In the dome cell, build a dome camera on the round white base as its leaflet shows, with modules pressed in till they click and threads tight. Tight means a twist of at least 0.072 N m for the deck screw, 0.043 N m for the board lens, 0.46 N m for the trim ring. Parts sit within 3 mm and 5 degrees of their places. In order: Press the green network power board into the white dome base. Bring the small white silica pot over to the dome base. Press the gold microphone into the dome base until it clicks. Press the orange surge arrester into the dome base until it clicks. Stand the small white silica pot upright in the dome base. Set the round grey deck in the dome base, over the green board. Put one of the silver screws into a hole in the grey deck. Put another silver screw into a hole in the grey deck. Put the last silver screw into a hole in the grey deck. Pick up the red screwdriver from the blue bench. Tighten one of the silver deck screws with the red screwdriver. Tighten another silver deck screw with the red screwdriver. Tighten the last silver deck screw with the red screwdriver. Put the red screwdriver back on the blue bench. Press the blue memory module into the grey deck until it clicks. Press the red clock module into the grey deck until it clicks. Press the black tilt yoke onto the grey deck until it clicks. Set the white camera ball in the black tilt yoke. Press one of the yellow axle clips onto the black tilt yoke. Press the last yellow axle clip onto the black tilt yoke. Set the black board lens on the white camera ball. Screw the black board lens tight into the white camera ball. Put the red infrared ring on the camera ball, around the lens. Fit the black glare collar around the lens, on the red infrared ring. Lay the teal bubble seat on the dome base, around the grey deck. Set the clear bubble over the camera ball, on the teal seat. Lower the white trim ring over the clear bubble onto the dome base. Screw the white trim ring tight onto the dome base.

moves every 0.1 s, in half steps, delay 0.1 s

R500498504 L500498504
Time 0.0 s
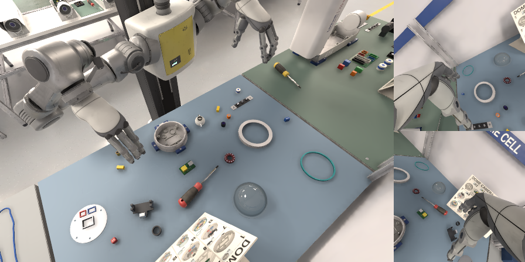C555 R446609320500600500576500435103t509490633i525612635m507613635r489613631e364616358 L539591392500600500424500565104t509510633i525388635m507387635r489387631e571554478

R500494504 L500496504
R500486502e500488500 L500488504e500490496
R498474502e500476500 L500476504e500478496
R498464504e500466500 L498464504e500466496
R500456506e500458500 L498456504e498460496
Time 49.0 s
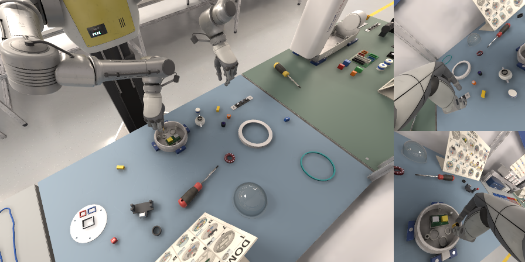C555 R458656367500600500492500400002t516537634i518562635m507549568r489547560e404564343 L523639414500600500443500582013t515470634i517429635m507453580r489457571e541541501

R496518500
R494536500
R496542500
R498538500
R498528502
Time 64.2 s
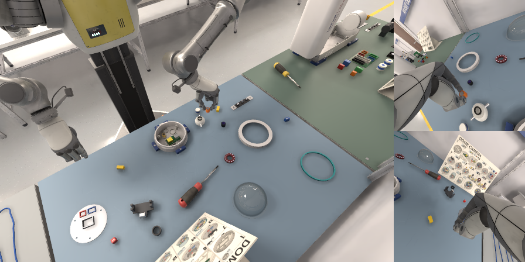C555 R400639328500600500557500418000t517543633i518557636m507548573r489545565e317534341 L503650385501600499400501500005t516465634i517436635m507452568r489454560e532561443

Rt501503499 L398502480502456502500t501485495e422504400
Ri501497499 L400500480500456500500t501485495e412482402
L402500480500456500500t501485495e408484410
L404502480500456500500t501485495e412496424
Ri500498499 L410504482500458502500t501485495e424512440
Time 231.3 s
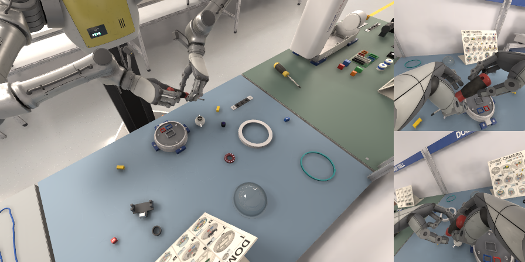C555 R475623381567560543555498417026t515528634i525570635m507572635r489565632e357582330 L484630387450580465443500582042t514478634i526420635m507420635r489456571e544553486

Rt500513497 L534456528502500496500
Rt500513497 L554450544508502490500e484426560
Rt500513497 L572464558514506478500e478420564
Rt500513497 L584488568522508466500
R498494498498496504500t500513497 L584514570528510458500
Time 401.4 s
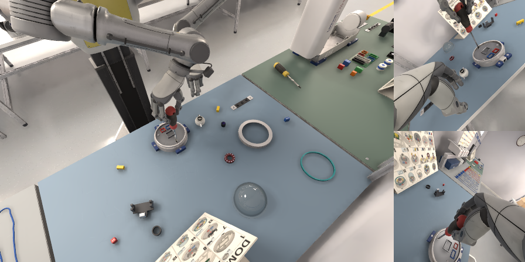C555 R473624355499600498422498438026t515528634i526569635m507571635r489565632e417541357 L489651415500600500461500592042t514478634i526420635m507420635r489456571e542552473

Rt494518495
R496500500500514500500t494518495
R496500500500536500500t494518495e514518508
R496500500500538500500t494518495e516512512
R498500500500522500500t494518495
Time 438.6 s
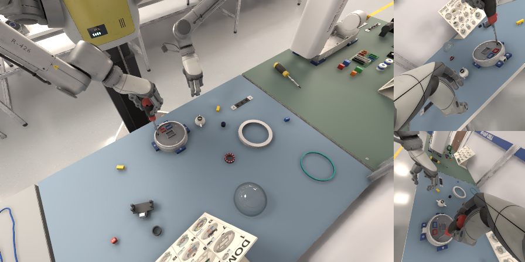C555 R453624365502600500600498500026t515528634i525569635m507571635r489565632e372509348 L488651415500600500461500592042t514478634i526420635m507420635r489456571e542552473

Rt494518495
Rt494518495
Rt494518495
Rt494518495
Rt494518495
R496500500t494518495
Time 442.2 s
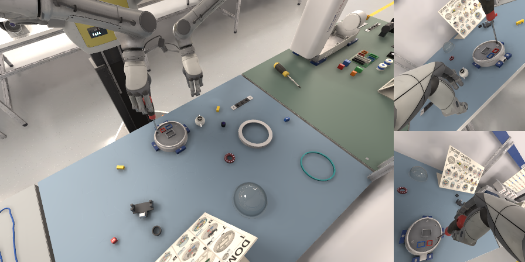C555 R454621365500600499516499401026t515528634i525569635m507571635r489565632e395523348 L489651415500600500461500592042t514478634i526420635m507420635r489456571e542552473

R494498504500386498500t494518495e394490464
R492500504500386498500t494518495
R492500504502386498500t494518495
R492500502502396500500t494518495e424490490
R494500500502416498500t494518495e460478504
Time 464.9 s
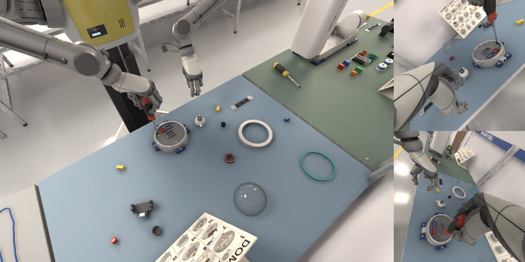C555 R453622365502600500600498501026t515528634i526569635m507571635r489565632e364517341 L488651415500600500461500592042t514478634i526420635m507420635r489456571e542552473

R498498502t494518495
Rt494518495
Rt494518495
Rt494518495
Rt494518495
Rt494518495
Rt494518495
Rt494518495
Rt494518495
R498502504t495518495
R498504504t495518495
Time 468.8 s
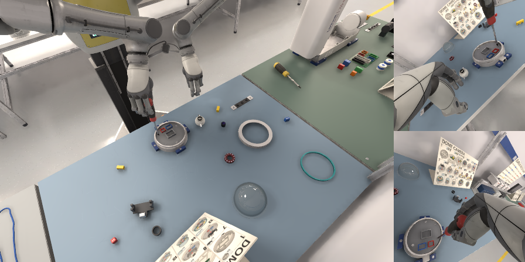C555 R454625365500600498492498400026t515528634i526569635m508571635r489565632e397531346 L488651415500600500461500592042t514478634i526420635m507420635r489456571e542552473

R498502500500522500500t496518495
R496502500500540500500t496518495
R496502500500534500500t496518495
Rt496519495
R496502502t497519495
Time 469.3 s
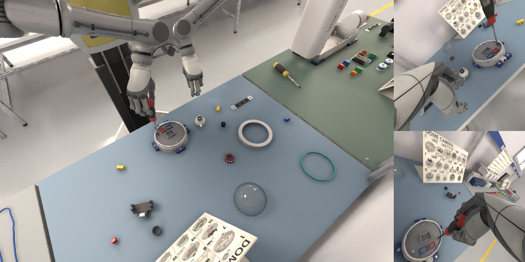C555 R454625365500600498472498404026t515528634i526569635m508571635r489565632e400533347 L489651415500600500461500592042t514478634i526420635m507420635r489456571e542552473

Rt497518495
Rt497518496
Rt497518496
Rt497519495
Rt497519495
Rt497519495
Rt497519495
R496502500500476500500t497519495
R496502502500448500500t497519495
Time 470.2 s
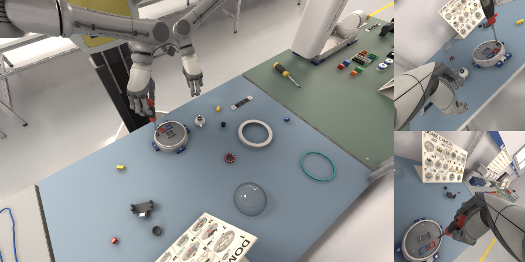C555 R454625365500600498472498404026t515528634i526569635m508571635r489565632e400533347 L489651415500600500461500592042t514478634i526420635m507420635r489456571e542552473

R496500502500454500500t497519495
R494498500t497519495
R496496500t498519495
R498496500500498500500t498519495
R498492502t498518495
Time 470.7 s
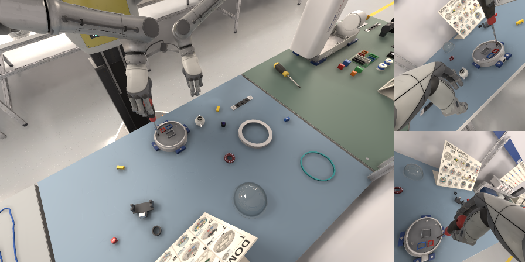C555 R453624365500600499498499400026t515528634i526569635m508571635r489565632e396531345 L488651415500600500461500592042t514478634i526420635m507420635r489456571e542552473

R498488502500500500500t498518495m499495498
R496488502t498518495
Rt498519495
Rt498519495
Rt498519495
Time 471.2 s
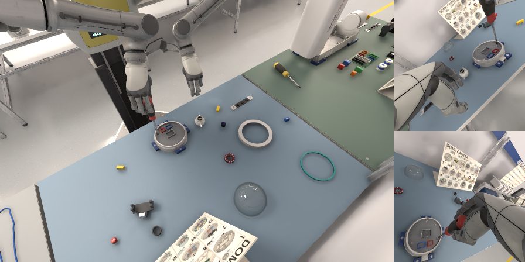C555 R454623365500600499499499400026t515528634i526569635m507571635r489565632e395530346 L488651415500600500461500592042t514478634i526420635m507420635r489456571e542552473

Rt498519495
Rt498519495
Rt498519495
Rt498519495
Rt498519495
Rt498519495
R498500500t498519495
R498502500t498519495
R496504500t498519495
R496504500t498519495
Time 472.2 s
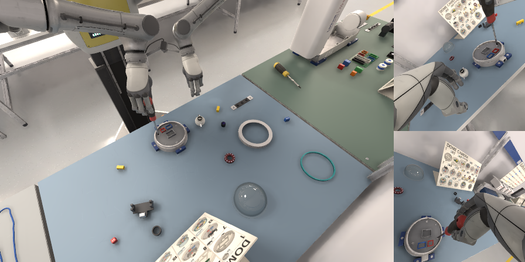C555 R454623365500600499499499400026t515528634i526569635m507571635r489565632e396530346 L489651415500600500461500592042t514478634i526420635m507420635r489456571e542552473

R496504502t498519495
R498504502t498519495
Rt498519495
Rt498519495
Rt498519495
Rt498519495
Rt498519495
Rt498519495
Rt498519495
R496500500500528500500t498519495
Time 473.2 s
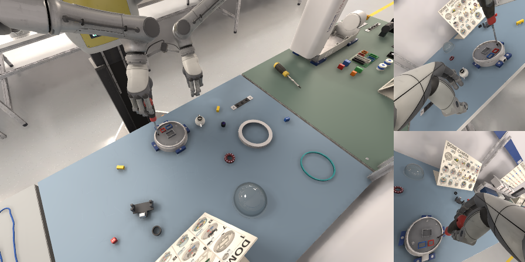C555 R454625365500600499499499400026t515528634i526569635m507571635r489565632e396531346 L489651415500600500461500592042t514478634i526420635m507420635r489456571e542552473

R496502498500564500500t498519495
R498502500500560500500t498519495
R500502500500530500500t498519495
Rt498519495
Rt498519495
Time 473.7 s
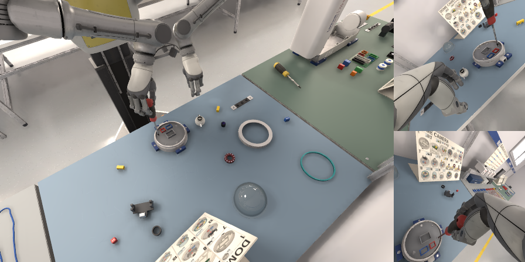C555 R454625365500600499465499406025t515528634i526569635m507571635r489565632e401534347 L489651415500600500461500592042t514478634i526420635m507420635r489456571e542552473

R494502502500502500500t498519495m500495499
R496502500500520500500t498519495
R498502500500546500500t499519495
R498502500500544500500t499519495i497488497
R498502500500522500500t499519495
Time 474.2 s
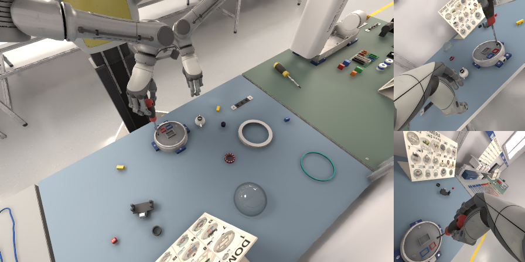C555 R454625365500600499451499413025t515528634i526569635m507571635r489565632e403536347 L488651415500600500461500592042t514478634i526420635m507420635r489456571e542552473

Rt499519495
Rt499519495
Rt499519495
Rt499519495
Rt499519495
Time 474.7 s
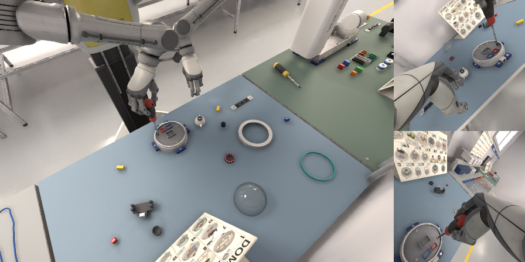C555 R454625365499600499444499417026t515528634i526569635m507571636r489565632e403537347 L489651415500600500461500592042t514478634i526420635m507420635r489456571e542552473

Rt499519495
Rt499519495
Rt499519495
R496502500500482500500t499519495
R496502502500452500500t499519495
R496502502500452500500t499519495
R496498502500474500500t499519495i498488496
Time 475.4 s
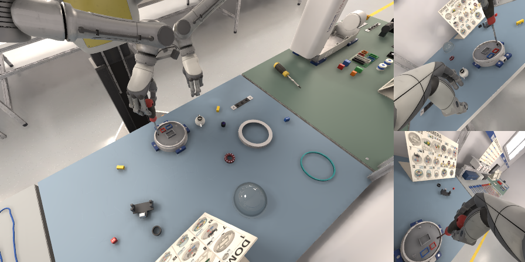C555 R454625365500600499462499407025t515528634i525569636m507570635r489565632e402536347 L489651415500600500461500592042t514478634i526420635m507420635r489456571e542552473

Rt499519495
R498496500t499519495
R498492502t499519495
R496488502t499519495
R496490502t499519495
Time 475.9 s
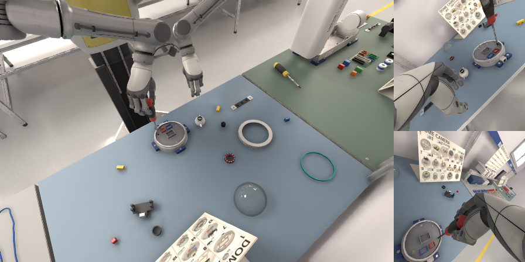C555 R454624365499600499468499405025t515528634i525570635m507571636r489565632e400534347 L489651415500600500461500592042t514478634i526420635m507420635r489456571e542552473

Rt499519495
Rt499519495
R498498500t499519495
Rt499519495m500495498
Rt499519495
Rt499519495
R496496500t499519495
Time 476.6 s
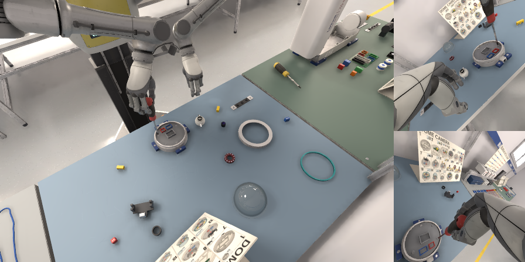C555 R454623365499600499468499405025t515528634i525570635m507570635r489565632e400533347 L489651415500600500461500592042t514478634i526420635m507420635r489456571e542552473

R496494500t499519495
R496492502t499519495
R498490502t499519495
R498490500t499519495
R496490500t499519495
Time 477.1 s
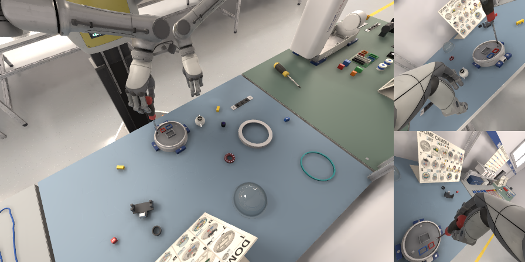C555 R454621365499600499468499405025t515528634i525570635m507570635r489565632e400533347 L489651415500600500461500592042t514478634i526420635m507420635r489456571e542552473

Rt499519495
Rt499519495
Rt499519495
Rt499519495
R498494500t499519495 Lt500501500i500499500m500499500
R498482500t499519495
R496466502t499519495 L500494502
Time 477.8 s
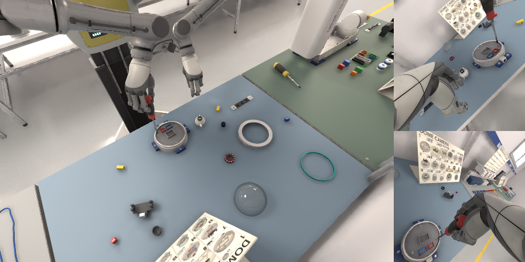C555 R454621365499600499468499405025t515528634i525570635m507570635r489565632e399532347 L489651415500600500461500592042t514478634i526420635m507420635r489456571e542552473

R496446502t499519495 L514480506498498504500
R498438504498496496500t499519495 L532464512496496510500
R508452512496484486500t499519495e480464506 L556442520492494516500
R516478522494472474500t499519495 L572424522490492522500
R524498530494458458500t499519495 L574414516488490528500
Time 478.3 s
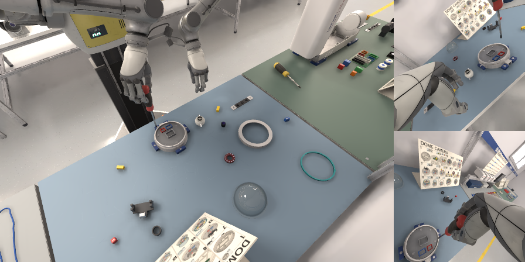C555 R455609365504600498473499404025t515528634i525570635m507570635r489565632e395524348 L495644417494600497458500591044t514479634i526419635m507419636r489456571e542544489

R528514532496448448500t499519495 L564414502484490532500
R532524530500442442500t499519495 L538422478482490532500
R534528530506440440500t499519495 L510438454482488532500
R532530528512444444500t499519495 L478458432482488530500e506494466
R530530524516450450500t499519495 L452476420482488528500
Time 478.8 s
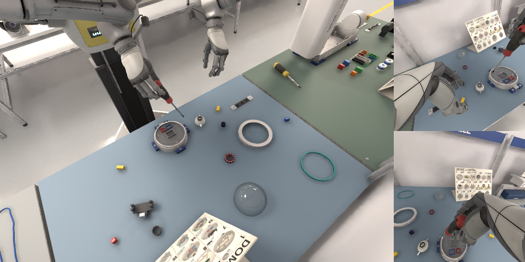C555 R465612374547588508518499402025t515528634i525570635m507570635r489565632e384528341 L507624414469593482450500587044t514479634i526419635m507419636r489456571e536535516

R526528520518456458500t499519495 L440488424484490524500
R520528518516464466500t499519495 L440496436486492520500
R514528516514472474500t499519495 L450498450488494514500
R510526514510480482500t499519495 L460498462492496510500
R504522508506488488500t499519495e476560488 L472498474494498506500
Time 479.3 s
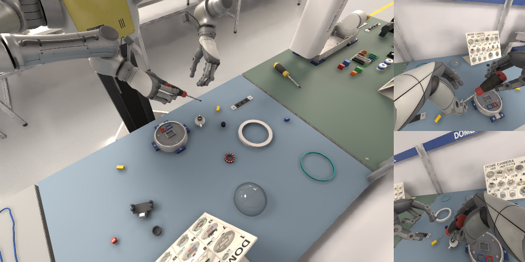C555 R474619380564566539553499415025t515528634i525570635m507570635r489565632e371548332 L494620395453582468443500582044t514479634i526419635m507419636r489456571e541540500

R500516502t499519495e478552490 L482500484496498504500
R498508498t499519495
R498502500502500498500t499519495
Rt498519495
Rt498519495
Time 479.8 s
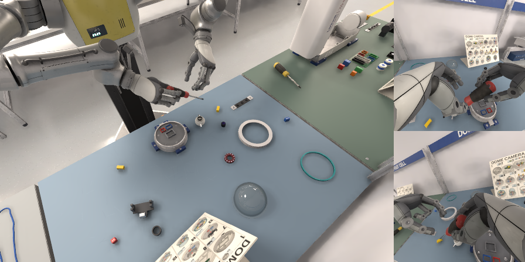C555 R475623381565561545557499418025t515528634i525570635m507570635r489565632e367557330 L490621391450580465442500582044t514479634i526419635m507419636r489456571e542542495

Rt498519495
Rt498519495 L496498500
Rt498519495
Rt498519495
Rt498519495
Rt498519495
Rt498519495 L496498500
Rt498519495
Rt498519495
Rt498519495
Rt498519495 L492508500496500504500
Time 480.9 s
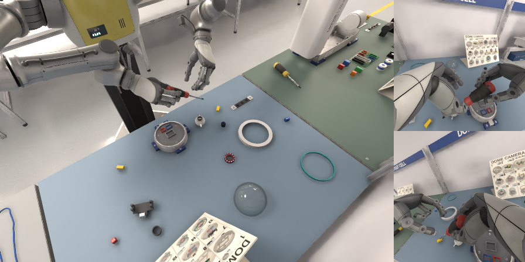C555 R475623381565561545557499418025t515528634i525570635m507570635r489565632e367558330 L490620391450580465442500582044t514479634i526419635m507419636r489456571e542543495

Rt498519495 L486524494492502510500
Rt498519495 L478536488492502510500
Rt498519495 L474540484494500506500
Rt498519495 L472536484
Rt498519495 L476526488e504532468
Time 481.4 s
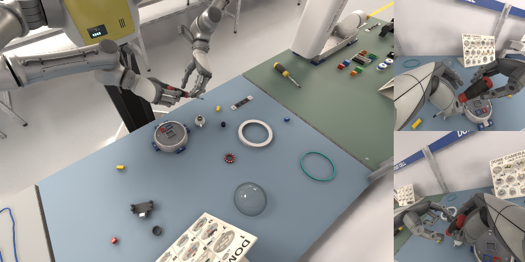C555 R475623381565561545557499418025t515528634i525570635m507570635r489565632e367558330 L486628388445575462443500582044t514479634i526419635m507419636r489456571e544552492

Rt498519495 L484514494
Rt498519495
Rt498519495
Rt498519495
Rt498519495
Rt498519495
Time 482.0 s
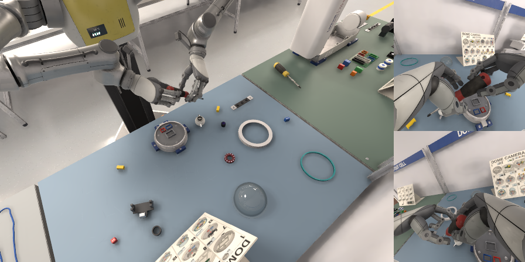C555 R475623381565561545557499418025t515528634i525570635m507570635r489565632e367558330 L483631387445574461443501582044t514479634i526419635m507419636r489456571e544556488

Rt498519495 L498500500
Rt498519495
Rt498519495
Rt498519495 L498498502
Rt498519495
Rt498519495
Rt498519495 Lt500498500i500502500m500503500
Rt498519495 Lt501495500i500505500m500505500
Rt498519495 Li500505500m500505500
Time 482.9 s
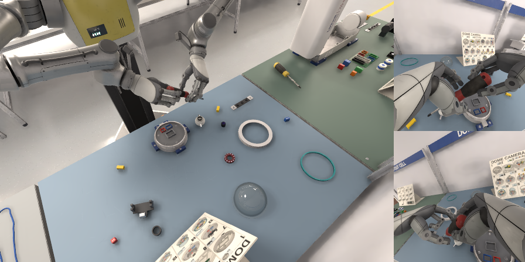C555 R475623381565561545557499418025t515528634i525570635m507570635r489565632e367558330 L484631387445574462443501582042t514478634i526420635m507421636r489456571e544556488

Rt498519495 Lt501496500i500505500m500505500
Rt498519495 Lt501496500i500505500m500505500
Rt498519495 Li500505500m500506500
Rt498519495 Lt501496500i500505500m500506500
Rt498519495 Lt501496500i500505500m500506500
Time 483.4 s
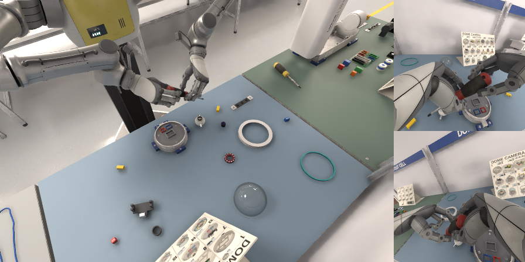C555 R475623381565561545557499418025t515528634i525570635m507570635r489565632e367558330 L484631387445574461443501582027t515472634i526428635m507429636r489456571e544556488

Rt498519495 Li500505500m500506500
Rt498519495 Lt500501500i500506500m500501499
Rt498519495 Lt500499500i499501500m500502499
Rt498519495 Lt501493499i499502499m500504498r500500499
Rt498519495 Lt501488497i499503498m499506498r500500497
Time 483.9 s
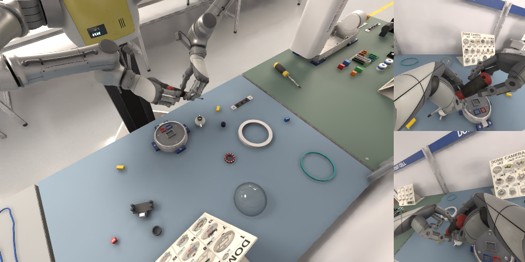C555 R475623381565561545557499418025t515528634i525569635m507570635r489565632e367558330 L484631387445574461443501582023t515472634i526433636m507433636r489456571e544556488

Rt498519495 Lt501486497i499505498m499507498
Rt498519495 Lt501488497r500500497
Rt498519495 Lt501488497i499506498r500500497
Rt498519495 Lt501488497m500507497r500500497
Rt498519495 Lt501488497r500500497
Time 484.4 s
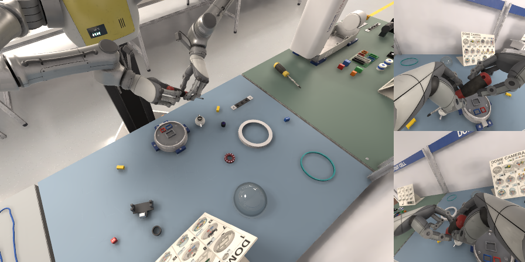C555 R475623381565561545557499418025t515528634i525570635m507570635r489565632e367558330 L484631387445574462443501582020t515470634i525433635m506433636r489456566e544556488

Rt498519495 Lt501488497i500505499r500499497
Rt498513497i499491497m500497499 Lt500488497r500499497
Rt499504499i500498499m500499499 Lt500488497r500499497
Rt500499500i500501500m500501500 Lt500488497
Rr500501500 Lt500488497r500499498
Rt500499500i499501500m500501500r500502500 Lt500488497
Rm500501500 Lt500488497r500499499
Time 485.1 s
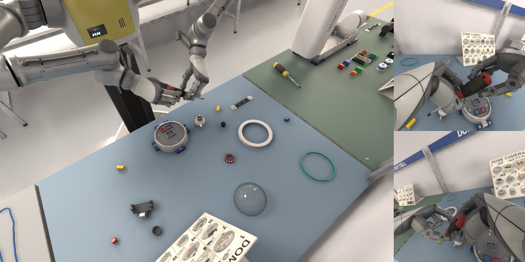C555 R475623381565561545557499418029t515526634i525571636m507571635r489565632e367558330 L484631387445574462443501582020t515470634i526433635m507433636r489455561e544556488

Rt500497500i500503500m500504500r500504500 Lt500488497
Rt499494500i500508500m500507500r500509500 Lt500488497
Rt499491500i500511500m500510500r500515500 Lt500488497
Rt499495500i500508500r500512500 Lt500488497
Rr500508499 Lt500488497
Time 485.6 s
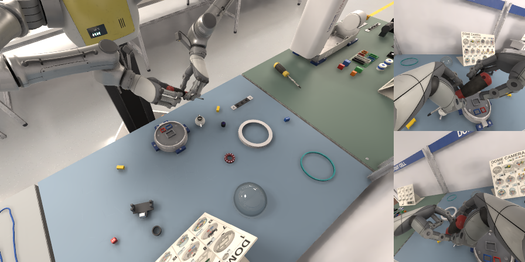C555 R475623381566561545557499418045t513519634i525580636m507580635r488578632e366558330 L484631387445574461443501582020t515470634i526434635m507433636r489454560e544556488

Rt500501500 Lt500488497
Lt500488497m500506498
Lt500488497
Lt500488497
Lt500488497
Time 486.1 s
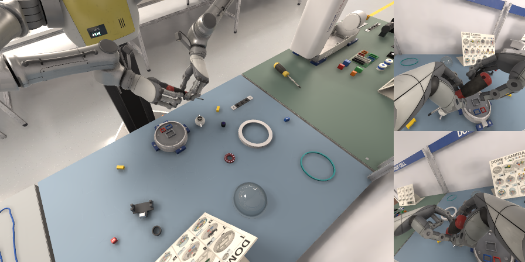C555 R475623381566561545557499418047t513519634i525582636m507583635r488583631e366558330 L484631387445574461443501582020t515470634i526434635m507433636r489454560e544556488

Lt500488497
R494494500 Lt500488497
R482484490e470498496 Lt500488497
R466470480e442498494 Lt500488497
R448458468e416494496 L496498500t500488497
R434456458498500504500e408464502 Lt500488497
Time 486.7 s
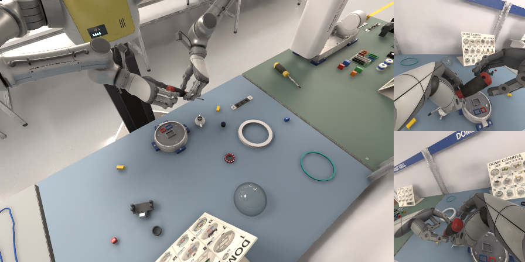C555 R470619378566561545557499418047t513519634i525582636m507583635r488583631e361557329 L484631387445574461443501582020t515470634i526434635m507433636r489454560e544556488

R424472448492500512500 Lt500488497
R420492442488498518500 L498498498t500488497
R418512440484498524500 L500506482502498496500t500488497
R418522438482500528500 L502512462506496492500t500488497
R418530438480500530500e460440524 L506520436510494488500t500488497
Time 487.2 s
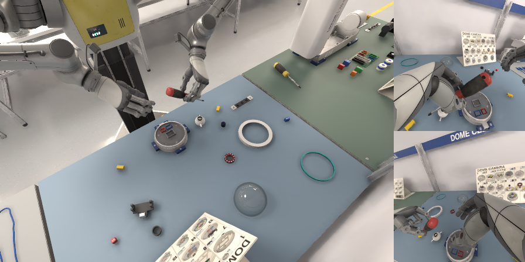C555 R450616364556574538557499418047t513519634i525582636m507583635r488583631e338544332 L484632384447576462442501582020t515470634i526434635m507433636r489454560e544557486

R420534438480500530500 L508524416512494482500t500488497
R420534440478498532500 L508528404514492480500t500488497e474492378
R420534440478498532500 L506530400516490478500t500488497e462494370
R420534440478500532500 L506530398516490478500t500488497e454496374
R420536442480500532500 L508530398516492478500t500488497
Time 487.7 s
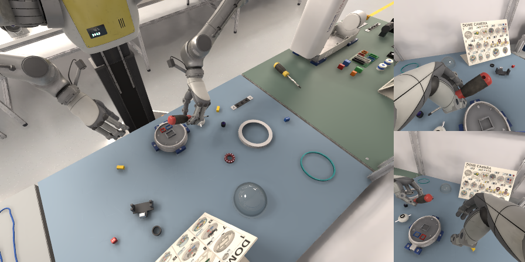C555 R426627345532592521558499418047t513519634i525582636m507583635r488583631e326531339 L487642358464588470437500577020t515470634i526434635m507433636r489454560e536556453

R424534444480500532500 L510530396516492480500t500488497
R428534446480500530500e496488504 L510532396516490480500t500488497
R436530452482500526500e500492502 L510532396516490480500t500488497
R444524460484500522500e502496502 L510532398516490480500t500488497
R454520468486500518500 L510532402516492480500t500488497
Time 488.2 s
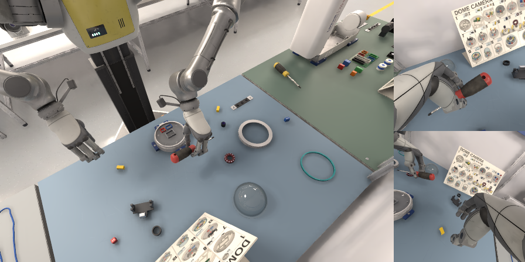C555 R409635331510599507558500419047t513519634i525582636m507583635r488583631e323529340 L490650333480596482432499573020t515470634i526434635m507433636r489454560e523558430

R466514478490500514500 L510530408516492482500t500488497
R478510486492500510500 L510530418512492484500t500488497
R488504494494500506500 L508528432508494486500t500488497
R496500500498500504500 L506528454506496490500t499488497
L506528472504496492500t499488497
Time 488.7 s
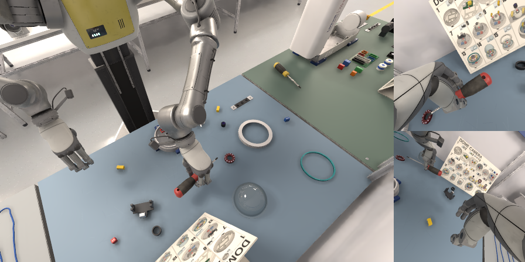C555 R401639326501600500558500419047t513519634i525582636m507583635r488583631e322529341 L492660310494600496427499568020t515470634i526434635m507433636r489454560e497572408

L504522488t499488497
L502514500t499488497
L502506504t499488497
Lt499488497
Lt499488497
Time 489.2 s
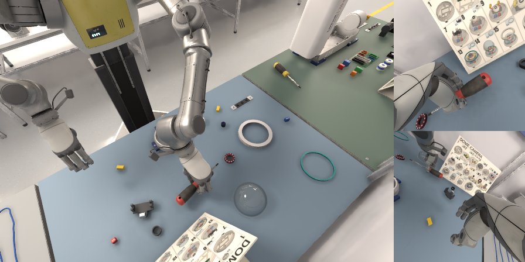C555 R401639326500600500558500419047t513519634i525582636m507583635r488583631e322529341 L493663308496600496426500568020t515470634i526434635m507433636r489454560e493576406

Lt499488497
Lt499488497
Lt499488497
Lt499488497
Lt499488497
R502498504 L502496506t499488497
L502496508t499488497
R502498504 L502496508t499488497
Lt499488497
Lt499488497
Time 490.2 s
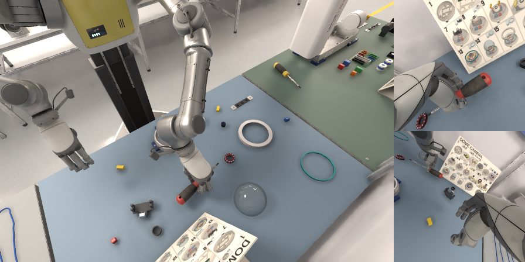C555 R402639326500600500558500419047t513519634i525582636m507583635r488583631e322529341 L493663309496600496426500568020t515470634i526434635m507433636r489454560e494576407

Lt499488497m499507497
L500502504t499488497
L500514504502498500500t499488497
L498522504504496498500t499488497
L498520504502496498500t499488497
